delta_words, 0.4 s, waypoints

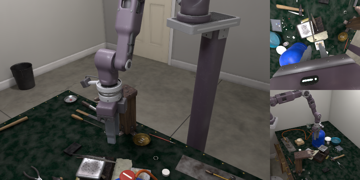R -73 481 543, 1 100 1, 21 -1 98, 31. Camera 708, -1 50 86, 100 1 0

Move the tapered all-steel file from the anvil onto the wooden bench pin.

R left 14 down 69 near 1 cw 1
